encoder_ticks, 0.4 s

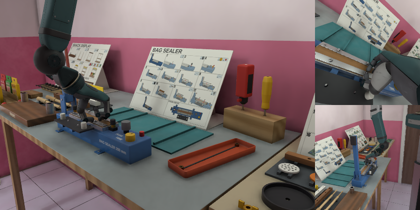R joints 56 83 114 -56 11, 300 -317 868, 12 3 -99, 42 -91 2, 4, tips 18 33 106, 19 60 108, 6 45 70. Torso joints 934. Base. Camera -499 -458 1138, 96 -5 -26, -6 -100 -1
2685,2994,3342,1413,2178,4,18,33,106,19,60,108,6,45,70,934,0,0,2048

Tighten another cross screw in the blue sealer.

2685,2978,3355,1417,2176,6,17,32,106,18,61,108,6,44,74,934,0,0,2048
